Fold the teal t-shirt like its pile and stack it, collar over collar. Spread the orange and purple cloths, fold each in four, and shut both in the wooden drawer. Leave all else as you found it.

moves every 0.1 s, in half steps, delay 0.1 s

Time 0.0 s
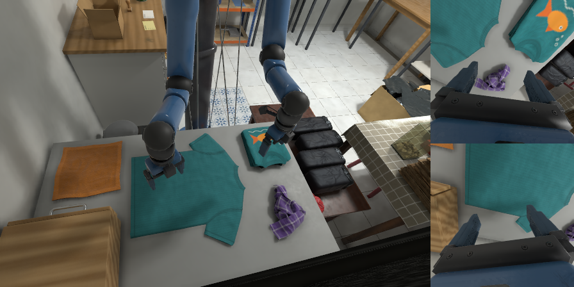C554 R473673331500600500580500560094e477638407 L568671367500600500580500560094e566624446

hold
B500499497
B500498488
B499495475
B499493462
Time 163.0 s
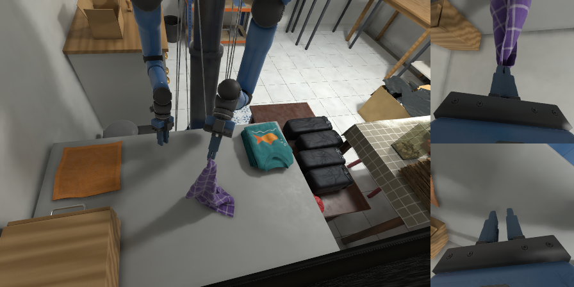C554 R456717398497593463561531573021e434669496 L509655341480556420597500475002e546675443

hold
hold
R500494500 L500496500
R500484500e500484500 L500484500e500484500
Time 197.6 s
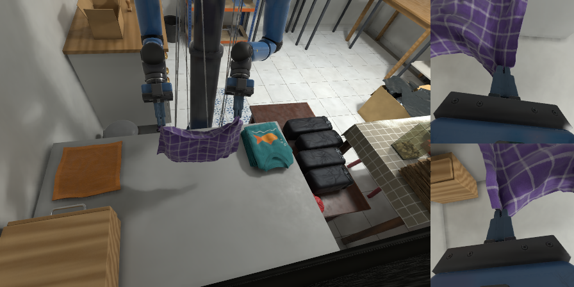C554 R467643363519556419597500523002e440639483 L531644378499556417600500499002e576632490

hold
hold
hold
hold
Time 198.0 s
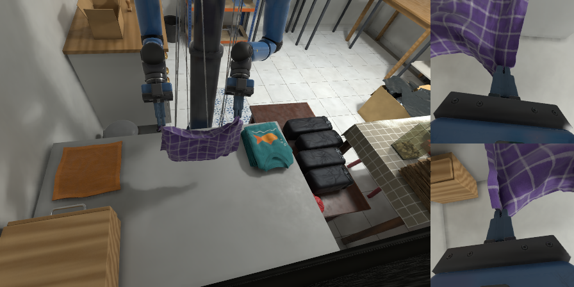C554 R467643363519556419597500523002e440639483 L531644378499556417600500499002e576632490

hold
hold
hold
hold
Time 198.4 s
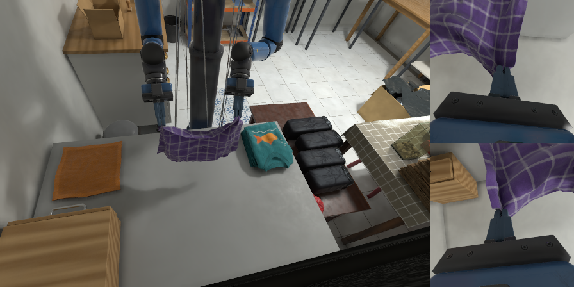C554 R467643363519556419597500523002e440639483 L531644378499556417600500499002e576632490

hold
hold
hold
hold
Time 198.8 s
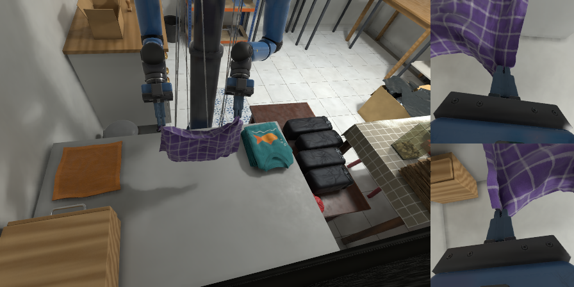C554 R467643363519556419597500523002e440639483 L531644378499556417600500499002e576632490

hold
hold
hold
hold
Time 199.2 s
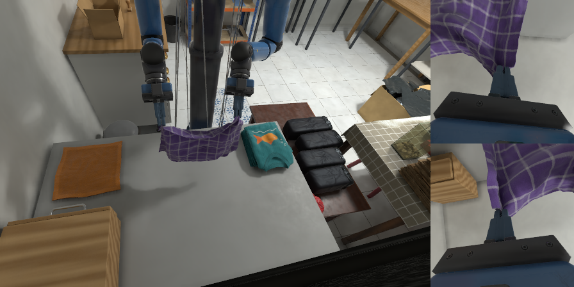C554 R467643363519556419597500523002e440639483 L531644378499556417600500499002e576632490

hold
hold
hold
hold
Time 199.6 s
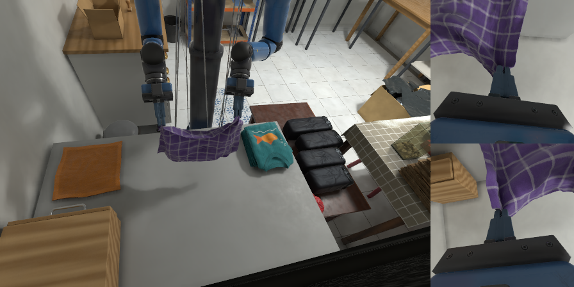C554 R467643363519556419597500523002e440639483 L531644378499556417600500499002e576632490

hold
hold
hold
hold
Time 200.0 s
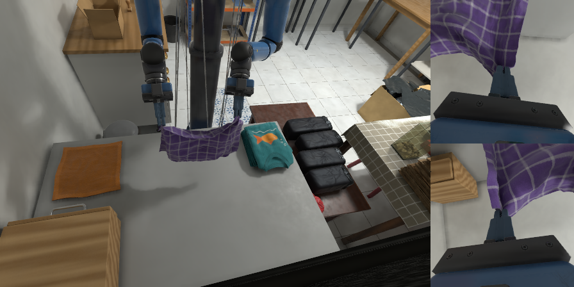C554 R467643363519556419597500523002e440639483 L531644378499556417600500499002e576632490

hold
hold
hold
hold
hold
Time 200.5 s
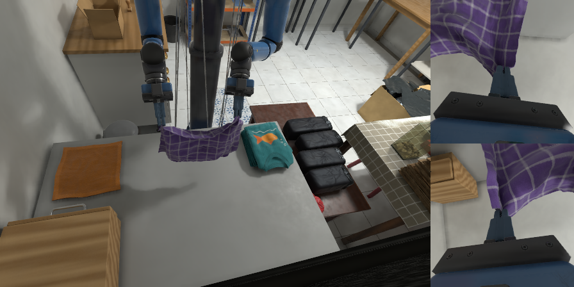C554 R467643363519556419597500523002e440639483 L531644378499556417600500499002e576632490

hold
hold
R489500518 L494500520500498500500
R479502536 L487502539
R477502541 L486502542500498500500
